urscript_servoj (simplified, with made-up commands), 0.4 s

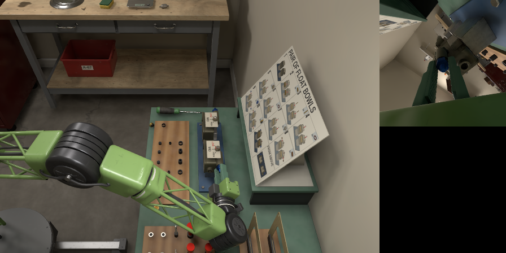R joints 15 69 63 78 96 168, 1072 -35 992, 5 100 -8, -51 -4 -86, 22. Torso joints 689. Base. Camera 924 -621 1866, 5 66 -75, 100 -6 1
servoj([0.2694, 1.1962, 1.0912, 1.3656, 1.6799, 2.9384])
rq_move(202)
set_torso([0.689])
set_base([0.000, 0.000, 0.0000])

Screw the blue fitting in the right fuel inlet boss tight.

servoj([0.2700, 1.1969, 1.0896, 1.3641, 1.6818, 2.9476])
rq_move(177)
